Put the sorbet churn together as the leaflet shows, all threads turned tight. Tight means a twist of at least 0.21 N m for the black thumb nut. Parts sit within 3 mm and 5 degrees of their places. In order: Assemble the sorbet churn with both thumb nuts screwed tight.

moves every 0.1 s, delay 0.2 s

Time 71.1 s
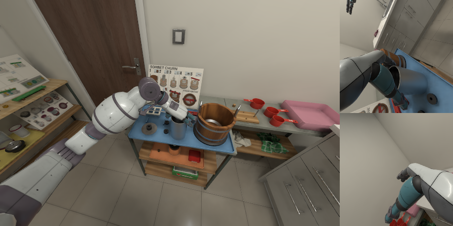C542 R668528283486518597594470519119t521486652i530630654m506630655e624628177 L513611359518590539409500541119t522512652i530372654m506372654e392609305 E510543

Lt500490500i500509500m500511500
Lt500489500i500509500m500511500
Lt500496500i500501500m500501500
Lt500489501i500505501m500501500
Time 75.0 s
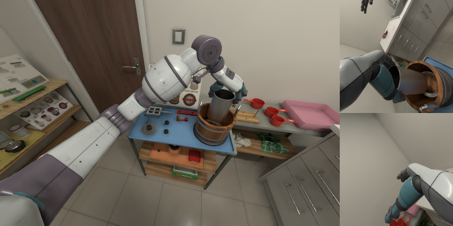C542 R668528283486518597594470519119t521486652i530630654m506630655e624628177 L564578364518590539409500541088t522496654i530387655m506388654e442587333 E510543

L500532500
L499523499
L499511499
hold
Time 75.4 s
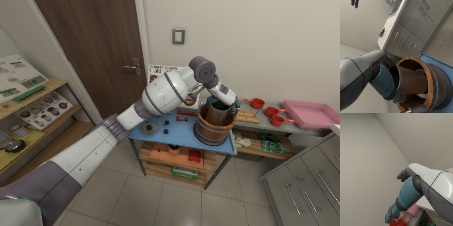C542 R668528283486518597594470519119t521486652i530630654m506630655e624628177 L564594364518590539409501541088t522496654i530387655m506388654e438596328 E510543

hold
hold
hold
hold
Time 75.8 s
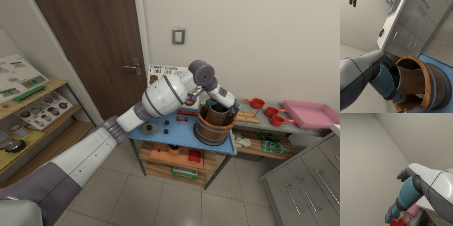C542 R668528283486518597594470519119t521486652i530630654m506630655e624628177 L564596364518590539409500541088t522496654i530387655m506388654e437598327 E510543

hold
hold
L500500500
L500502500
L500504500
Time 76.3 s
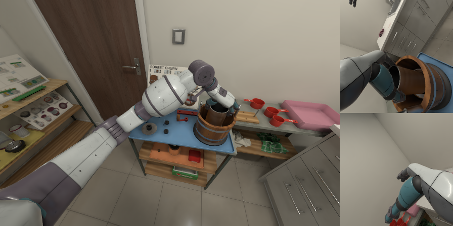C542 R668528283486518597594470519119t521486652i530630654m506630655e624628177 L564596364518590539409500541088t522496654i530387655m506388654e437598327 E510543

L499504500499500501500
L499504500
L500503500
L500504500
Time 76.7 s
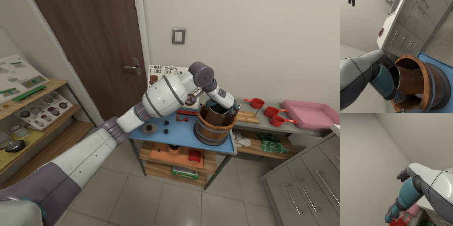C542 R668528283486518597594470519119t521486652i530630654m506630655e624628177 L563598364517591539409500540088t522496654i530387655m506388654e437599327 E510543

L500504499
L500504499
L500504500
L500504500
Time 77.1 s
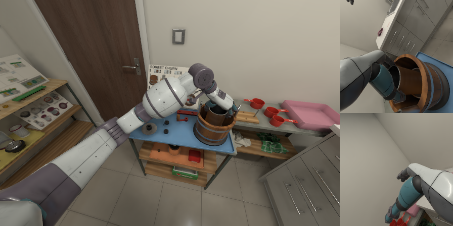C542 R668528283486518597594470519119t521486652i530630654m506630655e624628177 L564600364517591538409500540088t522496654i530387655m506388654e437599326 E510543

L499504499
L499504499
L500504500
L500503500
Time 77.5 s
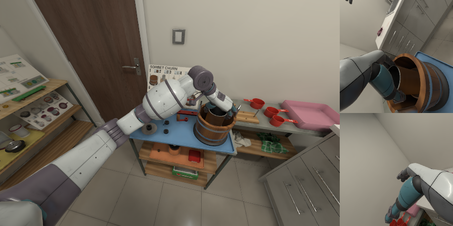C542 R668528283486518597594470519119t521486652i530630654m506630655e624628177 L564602364517591538409500541088t522496654i530387655m506388654e437601326 E510543

hold
hold
L500499500
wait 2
Lt499474499m501508500
hold
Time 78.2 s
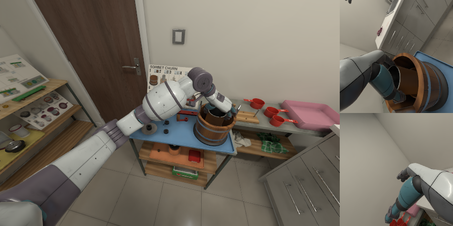C542 R668528283486518597594470519119t521486652i530630654m506630655e624628177 L563603364517591538409500540088t522496654i530388655m505388654e436601325 E510543

hold
L500500500t500483500i500511500m501506500
Lt500496500i500503500m500502500
Lt501500500i500499500m499500500
Lt500501500m500499500
Li500499500m500499500
Lt500500501i500499500m500499500
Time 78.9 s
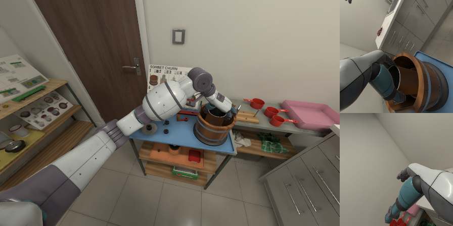C542 R668528283486518597594470519119t521486652i530630654m506630655e624628177 L564603364517591538409500541092t521498653i530386655m505387654e436601325 E510543

Lt500503500i500496500m500496500
Lt500507500i500493500m500492500
Li500494500
hold
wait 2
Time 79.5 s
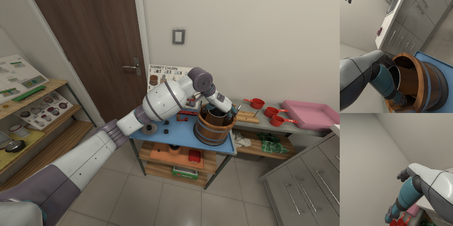C542 R668528283486518597594470519119t521486652i530630654m506630655e624628177 L564603364517591538409500541106t521505653i530379655m506379655e436601325 E510543

L500491500
L500482500
L500475500
L500474500
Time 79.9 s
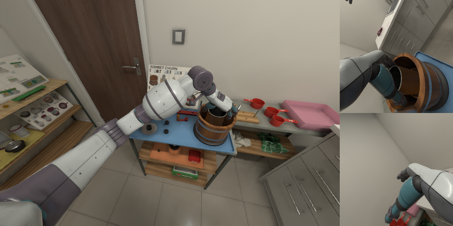C542 R668528283486518597594470519119t521486652i530630654m506630655e624628177 L564601364517591539409500540107t521506653i530378655m506378654e437601326 E510543

L500475500
L500481500
L500489500
hold
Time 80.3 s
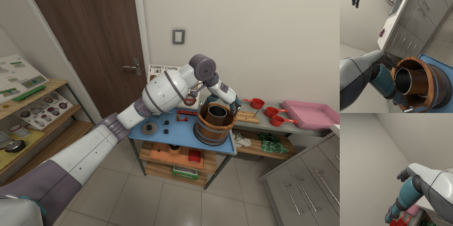C542 R668528283486518597594470519119t521486652i530630654m506630655e624628177 L563590364517591538409500541107t521506653i530378655m506378654e438595329 E510543

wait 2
Lm500501500
Lt500502500i497498500m500517498
Lt500505499i494495499m501550480
Lt500507499i493494498m502558457
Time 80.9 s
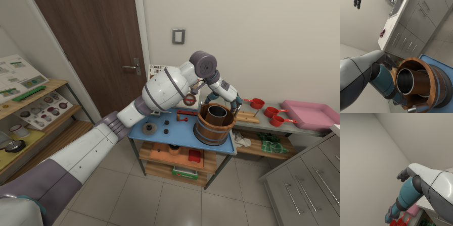C542 R668528283486518597594470519119t521486652i530630654m506630655e624628177 L563589364517591538409500541107t521506653i530378655m506379654e439594330 E510543

Li495496498m503543444
Lt500503499m502518461
hold
Lt500501500m500501495
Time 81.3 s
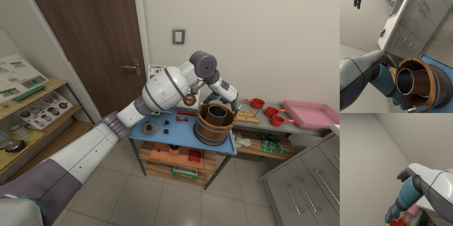C542 R668528283486518597594470519119t521486652i530630654m506630655e624628177 L563589364517591538409500541085t521513652i522371653m508443603e439594330 E510543

hold
hold
hold
hold
hold
